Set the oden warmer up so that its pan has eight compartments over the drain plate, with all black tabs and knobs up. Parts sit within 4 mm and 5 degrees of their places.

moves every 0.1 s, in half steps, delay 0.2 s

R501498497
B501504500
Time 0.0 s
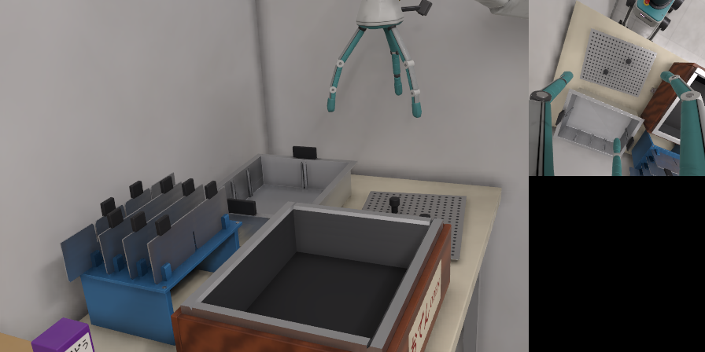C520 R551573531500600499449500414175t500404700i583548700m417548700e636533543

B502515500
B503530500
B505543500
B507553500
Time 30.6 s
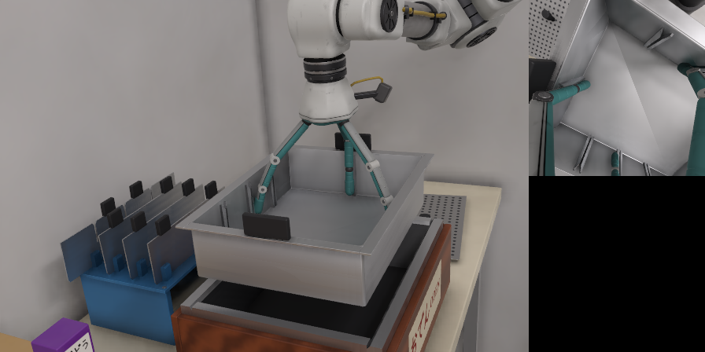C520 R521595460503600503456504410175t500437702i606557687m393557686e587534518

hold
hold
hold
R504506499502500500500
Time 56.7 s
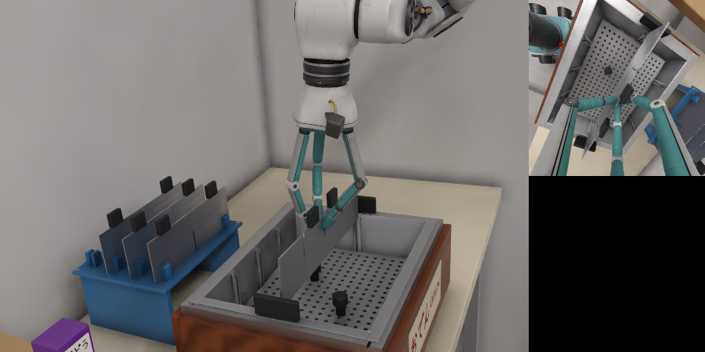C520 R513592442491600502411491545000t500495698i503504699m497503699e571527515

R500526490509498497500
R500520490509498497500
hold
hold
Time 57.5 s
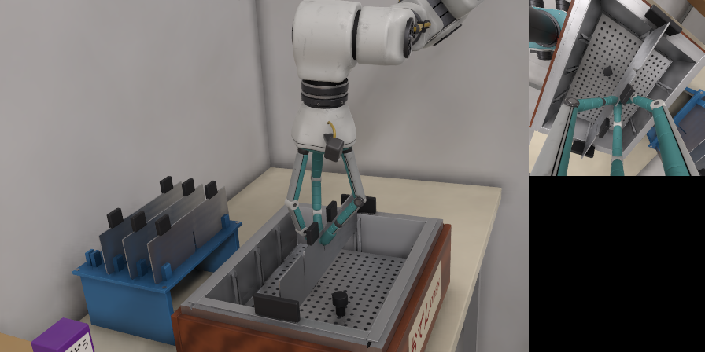C520 R513597442493599507411490544000t500495698i503504699m496503699e569530512

R502544498
R502548498
R502544498
R500534498
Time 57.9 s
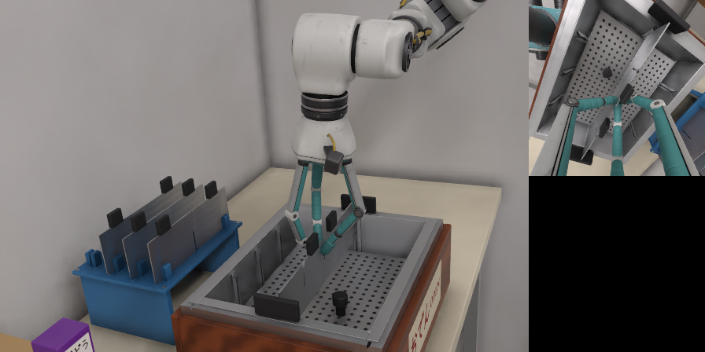C520 R513603442493600507411491544000t500495698i503504699m496503699e571532511

R502520498
hold
hold
hold
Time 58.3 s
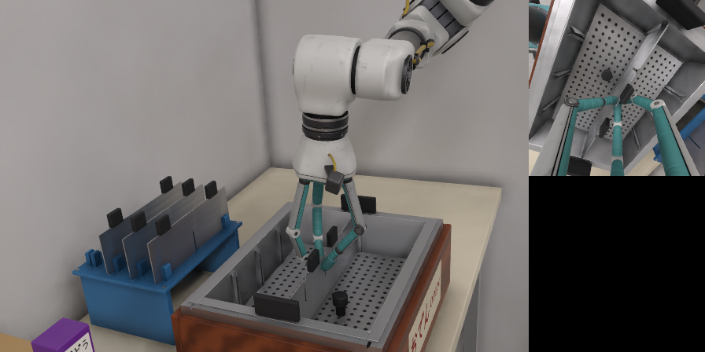C520 R513608442493599507411490544000t500495698i503504699m496503699e572534510

Rt500523490i472482484m530482483
Rt500508497i490494495m511494495
Rt500499500i501500500m499500500
R501492496t500499500i501500500m499500500
R501474496t500499500i501500500m499500500e494484509
R498448498t500499500i501500500m499500500
R487414504498502500500t500495500i505503500m494503500
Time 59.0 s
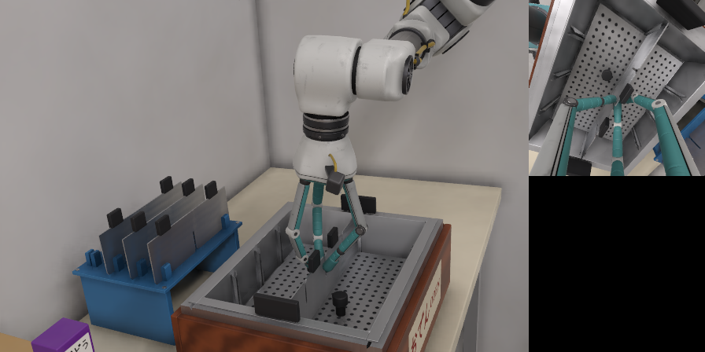C520 R513607442493599507410490544003t500492698i506505699m494505700e571533510

R469394513498502498500t500489501i509504500m491504500
R434402527496500497500t500491501
R400426542497500495500t500497501
R376452552497500493500i502500500
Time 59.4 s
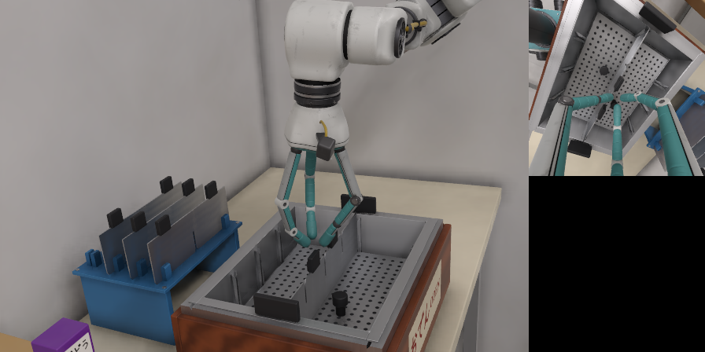C520 R508593443493600506411491544021t500482699i514509699m486509700e567527512

R363468556495500493500i501500500m499500500
R358476557495500495500t500499500e442468474
R356478559494500497500t500499500e437468467
R358482559494500497500e434468458
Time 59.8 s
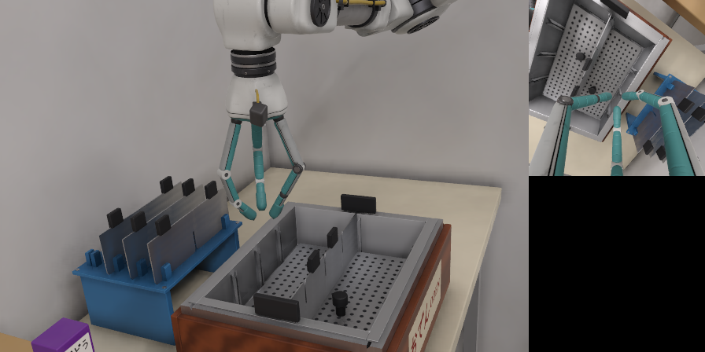C520 R487587452497600503410496544023t500482700i515509700m484509700e558522509

R363492556494500497500e432472448
R389522544496500497500
R421554533
R458568519
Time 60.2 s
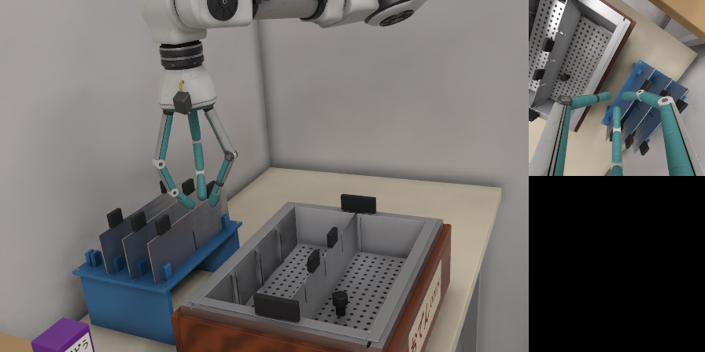C520 R465586461500600500410500544023t500482700i515509700m484509700e548518501

R482562509
R496540501
R502520498
R502508498
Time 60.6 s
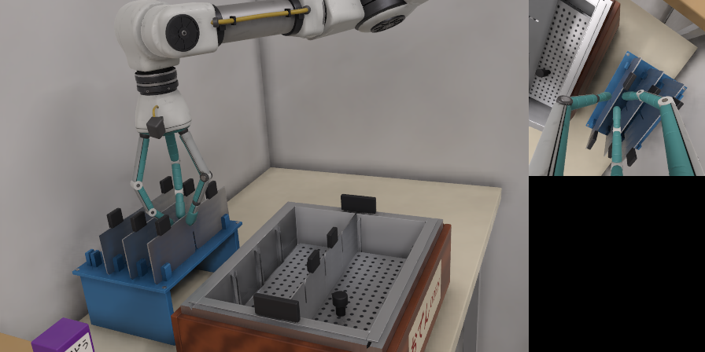C520 R459596463501600500410501544023t500482700i515509700m484509700e545520496

hold
R502498498
hold
hold
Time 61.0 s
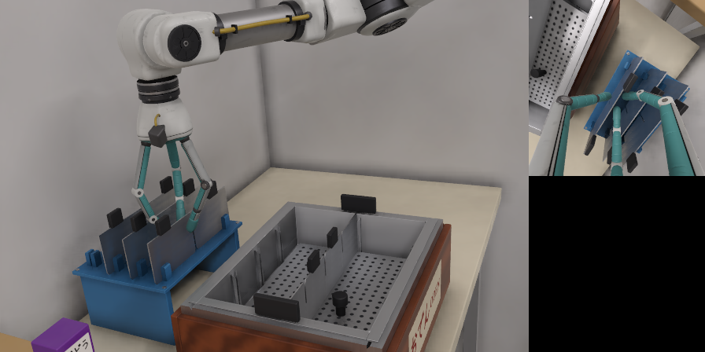C520 R459597463500600500410500544023t500482700i515509700m484509700e545521496

hold
R503496496t500506500i496497500m505497500
hold
R503494494t500506500i496497500m505497500
R505494495t500506500i495498500m505497500
R505494495t500506500i495498500m505497500
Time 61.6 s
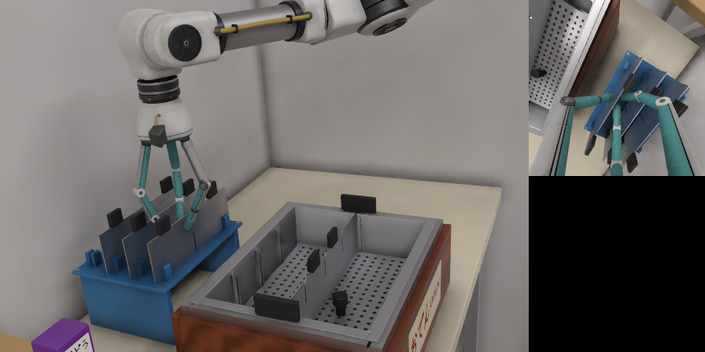C520 R459597463500600500410500544012t500488700i512506700m489506700e546521496

Rt500506500i495498500m505497500
Rt500501500i496497500m505497500
Rt500507497i494496497m507495496
Rt500519491i480487489m521486488
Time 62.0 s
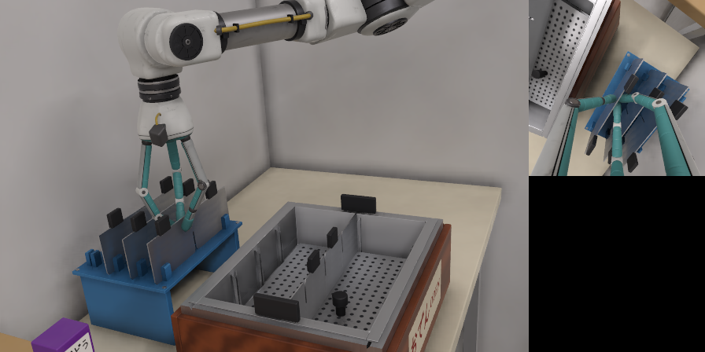C520 R459597463500600500410500544003t500492700i507505700m494505701e546521496

Rt500530485i467480480m533479479
Rt500533483i464477477m537477476
Rt500531484m536476476
Rt500530485i464477477
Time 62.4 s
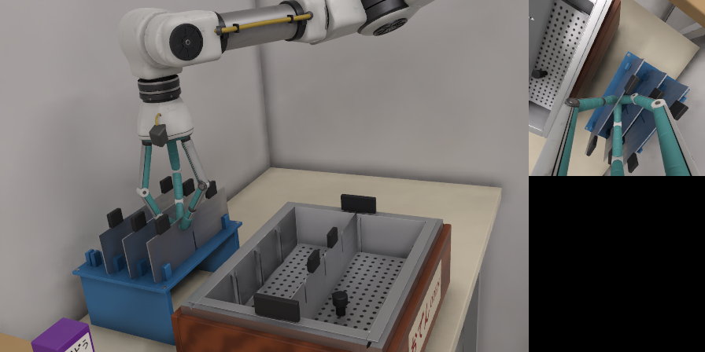C520 R460597463500600500410500544000t500496698i504504698m497504699e546521496

R500492498m537477476
R500474498
R502450498500498500500
R511414498500494500500
R525388496500484500500
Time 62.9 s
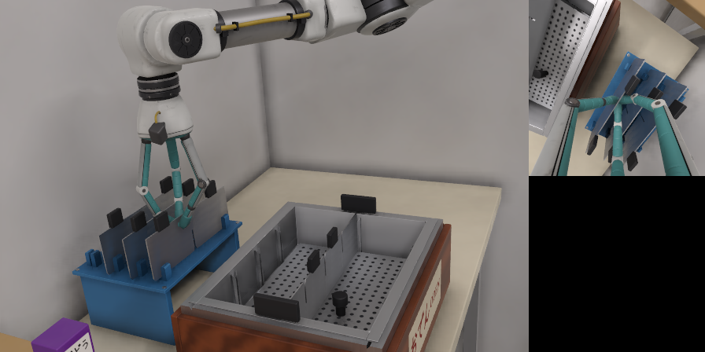C520 R459594463500600500410500544000t500496698i504504698m497504699e545520497

R566398493500458502500t500530485e530464562
R609424490500432502500e560470585
R644458488502410502500e583478595
R659480486502400502500e594480593
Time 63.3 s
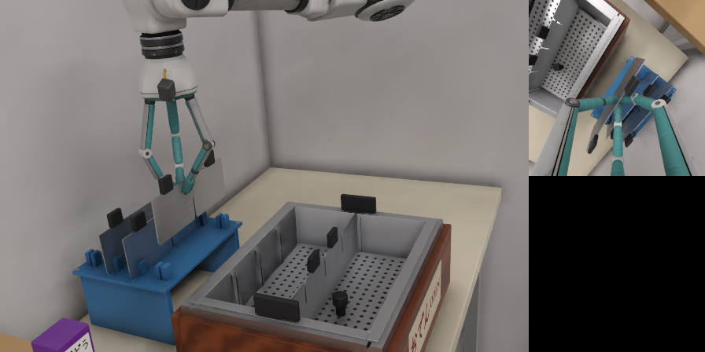C520 R467579462499600500404499527000t500496698i504504698m497504699e550515505

R663492483500394502500
R665498484500394502500
R667500482500394502500
R667500482500394502500
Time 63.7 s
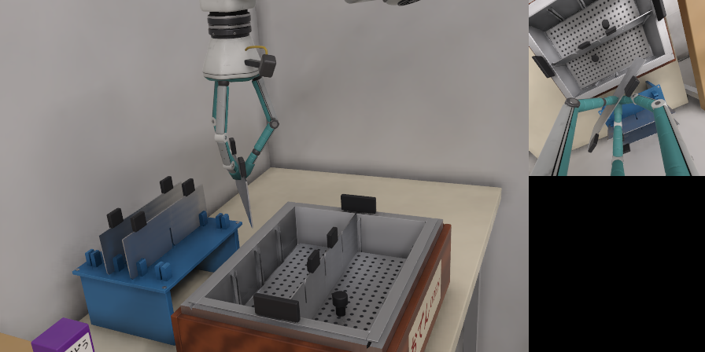C520 R492577460496600499404496471000t500496698i504504698m497504699e565512520

R663502483500394502500
R655508484500400502500
R620528486500422502500
R581546489500448500500
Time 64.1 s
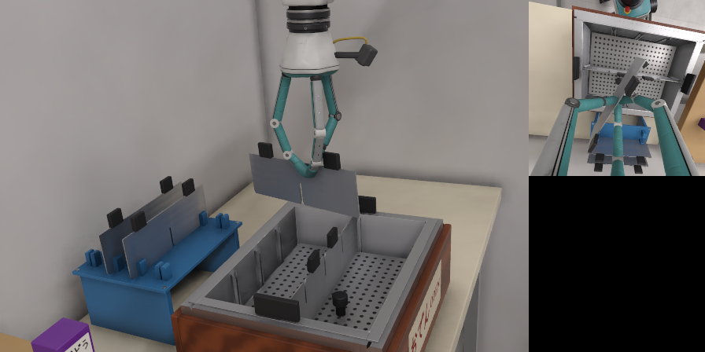C520 R518578458495600497436494423000t500496698i504504698m497504699e580506530

R542540493500472500500
hold
hold
hold
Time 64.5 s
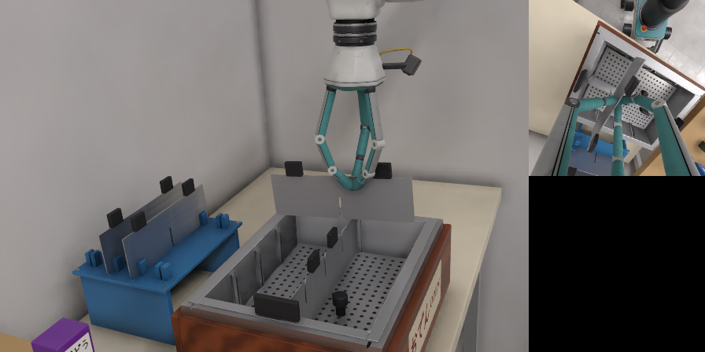C520 R528584457495600495456494411000t500496698i504504698m497504699e586505533

hold
hold
R502510498502502500500
R502520500502504500500
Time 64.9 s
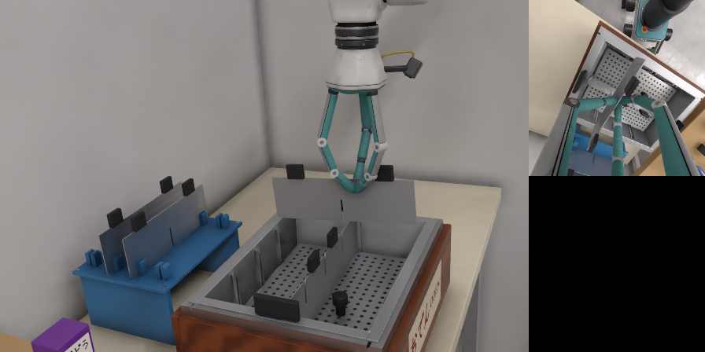C520 R528584457495600495456494410000t500496698i504504698m497504699e587505533

R502524500
R502522500502502500500
R498518500
R496516501
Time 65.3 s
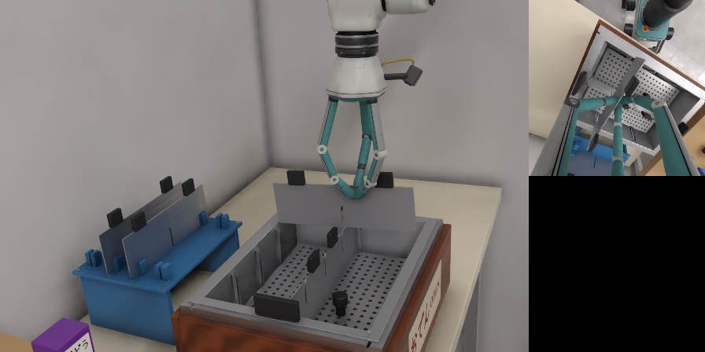C520 R528588458496600496455495411000t500496698i504504698m497504699e587507532

R494516501
R496516501
R500516498502500502500
R505518497501500504500
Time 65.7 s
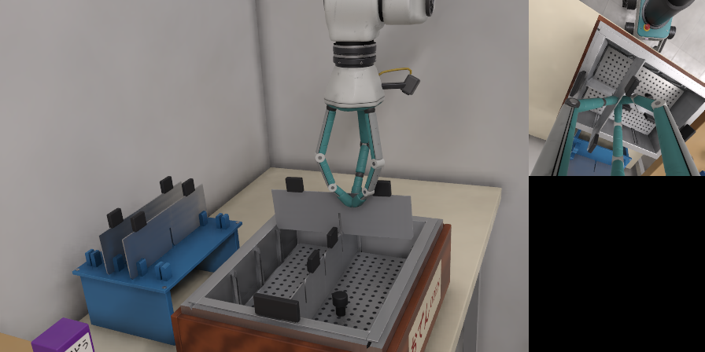C520 R527591458496600497455495411000t500496698i504504698m497504699e586508532

R509524493503500509500
R514528492504500511500
R512522492505500509500
hold
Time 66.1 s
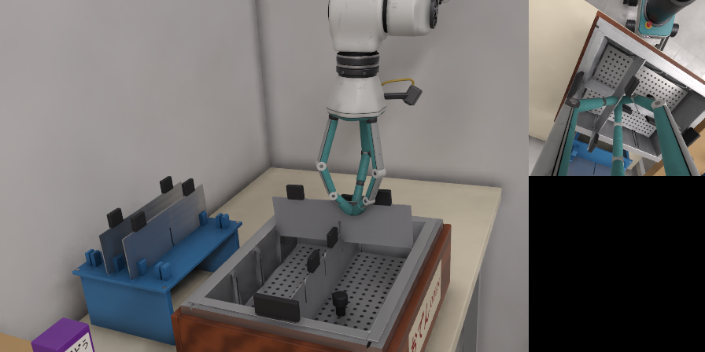C520 R527595458492600498455495411000t500496698i504504698m497504699e588510531

hold
hold
hold
R502514498
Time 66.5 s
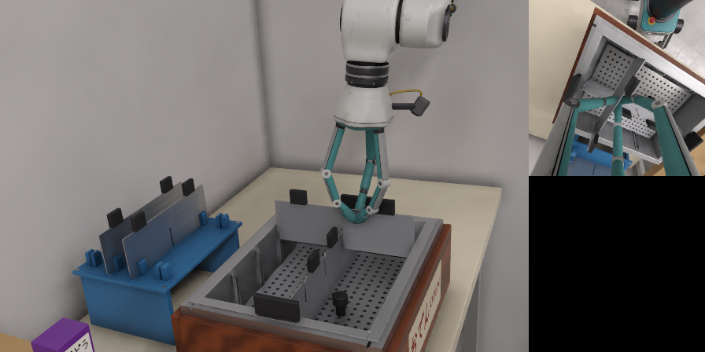C520 R528597458490600499455495411000t500496698i504504698m497504699e588511531

R502530498
R502544498
R500548498e503510496
R502544498
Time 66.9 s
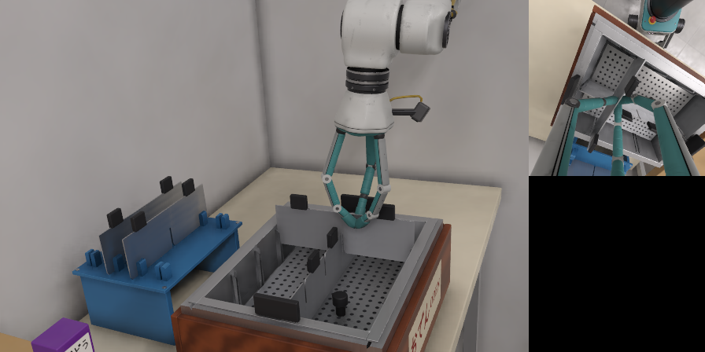C520 R528601458490600499455495411000t500496698i504504698m497504699e588513530

R502534498
R502520498
hold
hold
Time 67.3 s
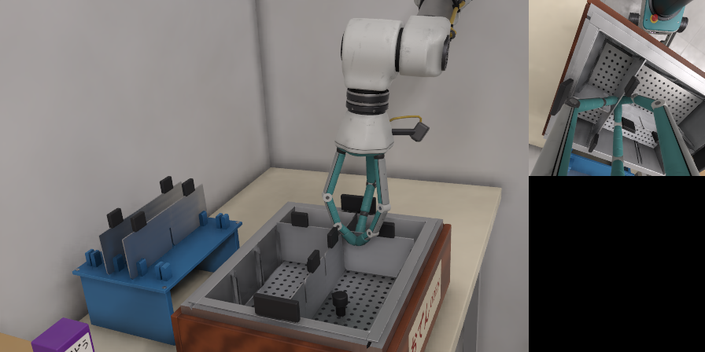C520 R528607458490600499455495411000t500496698i504504698m497504699e588515529

hold
Rt500516493i481488490m520487490
Rt500499500i500500501m500500501
Ri501500500m499500500
R502494498t500499500i501500500m499501500
R502472498t500499500i501500499m499501499
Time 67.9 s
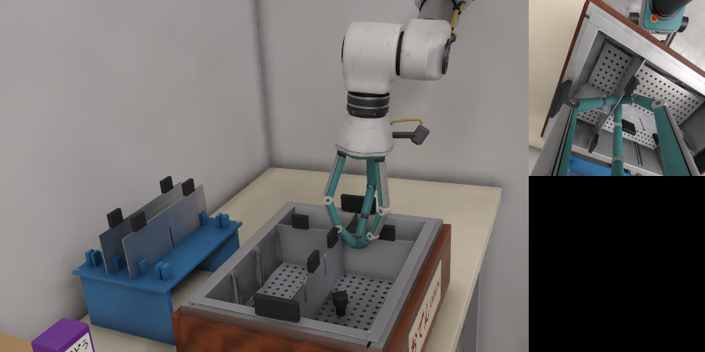C520 R528608458490599499455495411001t500494698i505505699m496505700e588515529

R498442498502502500500t500498499i502500499m498501499
R478408500500512500500t500491500i508503499m491504499
R453390504500528498500t500490501i509503501m489504500
R409406509498550498500m493502501
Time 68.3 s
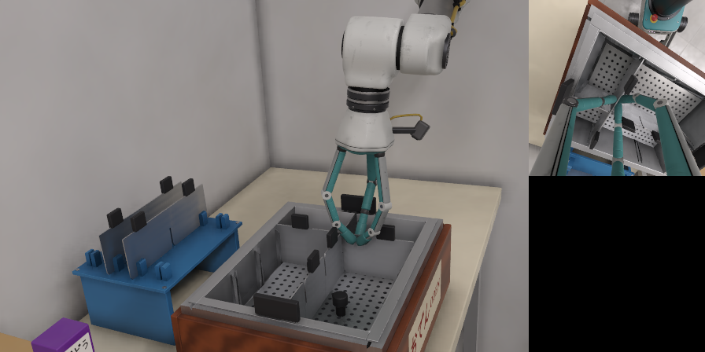C520 R528603458490599499454495411005t500491698i507506698m493507699e588513530

R374434513497570495500
R349460517495586495500
R337472519495592495500e406524445
R334478520496594497500
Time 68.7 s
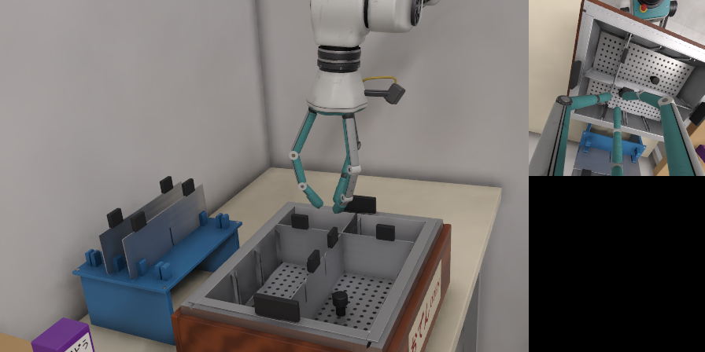C520 R513589460491600501431495428023t500482699i515509699m485510700e578513526

R334480520496594497500
R334482520496596497500
R334482520496596497500
R334484520496596497500
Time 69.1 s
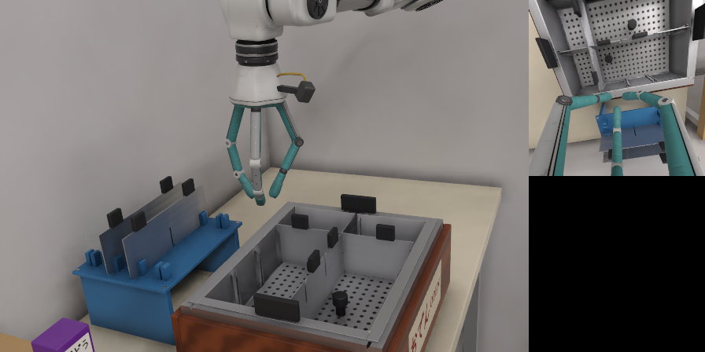C520 R486586463495600501404496472023t500482699i516509699m485509700e561517515

R340490519496592497500
R365520518498578498500
R398552513500558500500e431496407
R440570508502536500500
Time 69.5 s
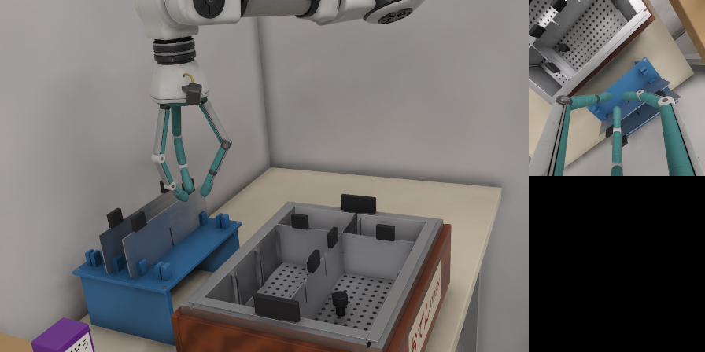C520 R459584467499600500403499525023t500482699i516509699m485509700e544517497

R473566505502518502500
R493546503
hold
hold
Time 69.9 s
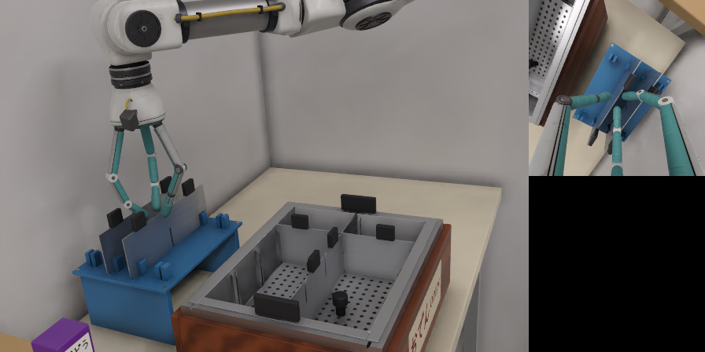C520 R449595468501600500410501544023t500482699i516509699m485509700e539518488

hold
R502498498
R502498498
Rt500502500i498499500m502498500
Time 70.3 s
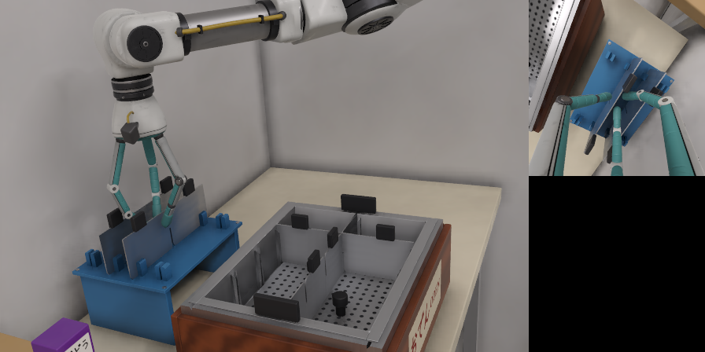C520 R449597468500600500410500544023t500482699i516509699m485509700e539519488

R505498497t500504500i496497500m504497500
Rm504497500
Rt500504500i496497500m504497500
Rt500504500i496498500m504498500
Rt500504500i496498500m505498500
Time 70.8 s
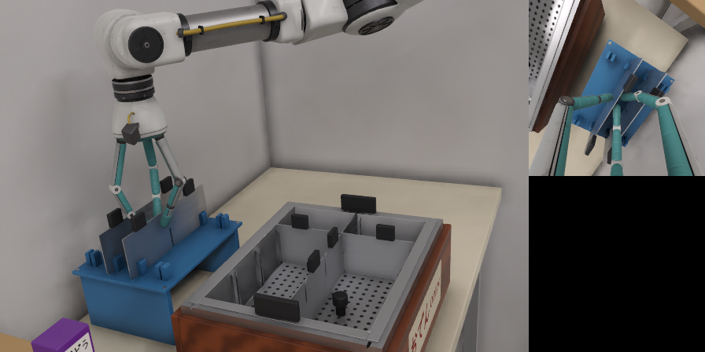C520 R449597468500600500410500544013t500487699i511506699m489506700e539519488

Rt500504500i496498500m505498500
Rt500504500i496498500m504497500
Rt500499500i496497500m504497500
Rt500501500i498499499m502498499
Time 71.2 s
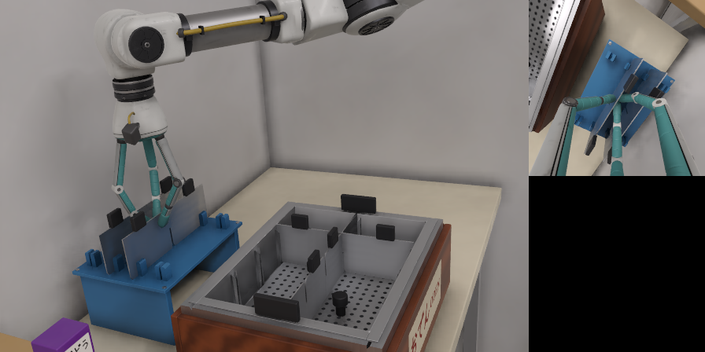C520 R449597468500600500410500544003t500491699i507504700m494504700e539519488

Rt500513495i484491492m516491492
Rt500525489i471483483m530483482
Rt500532484i462478476m539477475
Rt500530485
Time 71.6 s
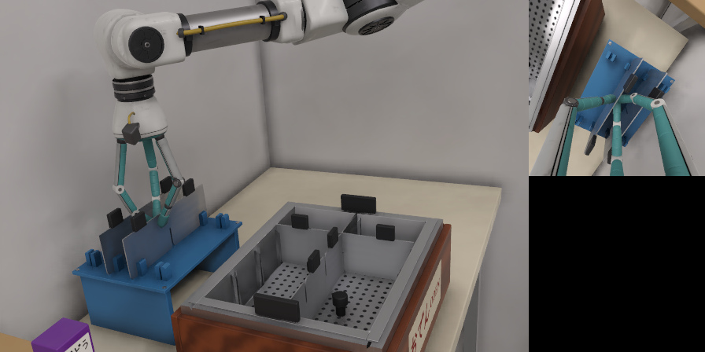C520 R449597468500600500410500544000t500493698i504503699m497503699e539519488

R503492496t500529486m537478476
R503474496
R505448497500498500500
R513412494500492500500
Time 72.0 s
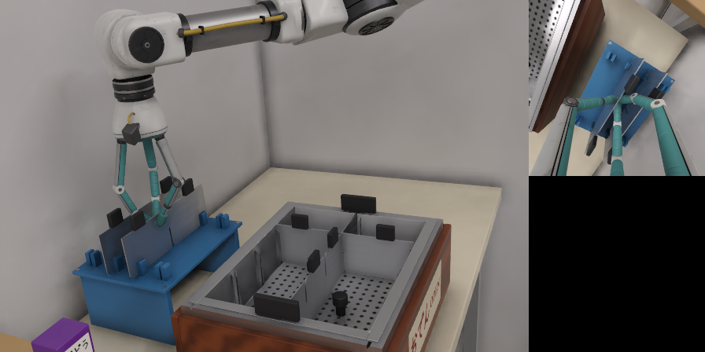C520 R449596468500600500410500544000t500494698i504503698m497503699e539519488

R528386489500484500500
R569398473500458502500
R613426456500432502500e559492585
R648460444502410502500e576500592
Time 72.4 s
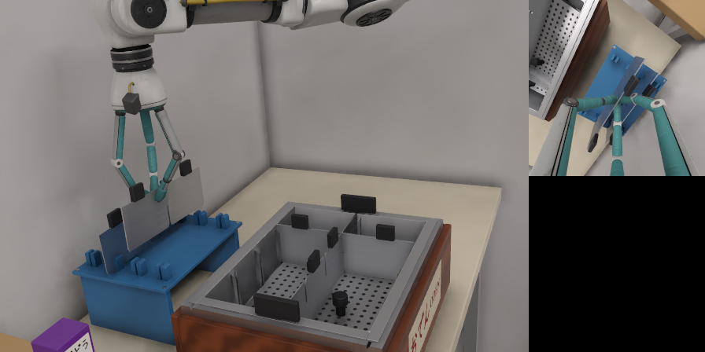C520 R452582466499600500407499536000t500494698i504503698m497503699e541515495

R663482438502400502500e582500589
R670494434502396502500
R670498432500394500500
R672500432500392500500
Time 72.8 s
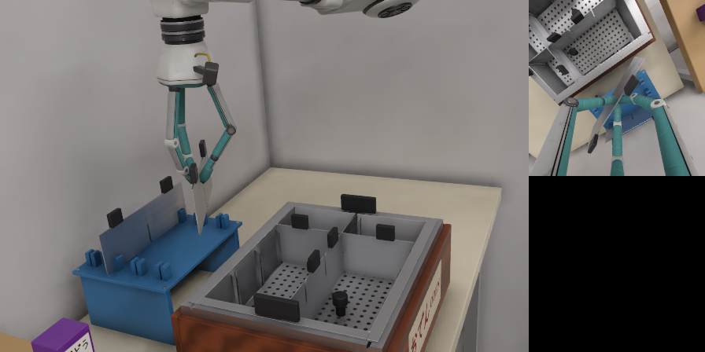C520 R476577458496600500401496485000t500494698i504503698m497503699e554516509

R670502432500392500500
R670504434500394500500
R659510436500400500500
R624530450500422500500
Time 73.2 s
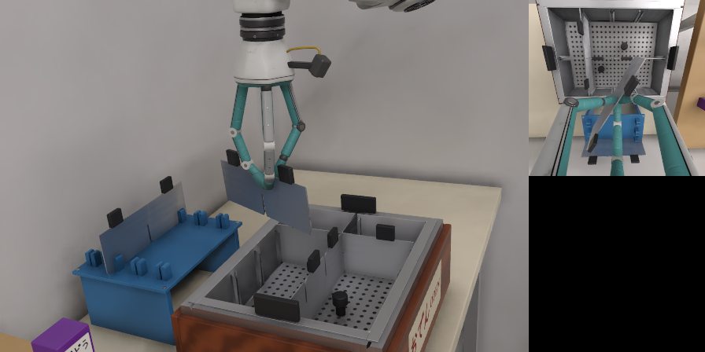C520 R503577447495600498426495433000t500494698i504503698m497503699e565515518

R583546465500448500500
R544542481
hold
R509508495498496498500
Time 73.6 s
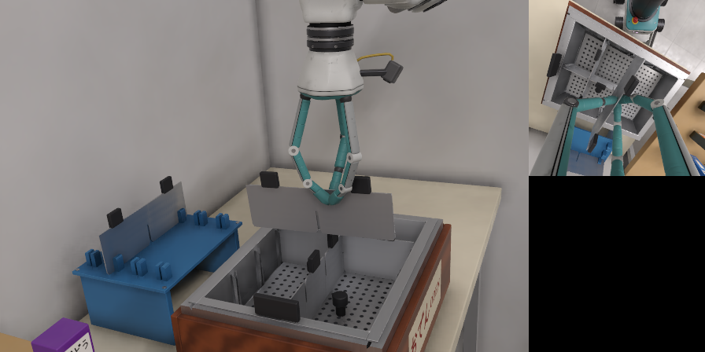C520 R519583441495600497454495411000t500494698i504503698m497503699e570517521

hold
hold
hold
R500506498499502504500
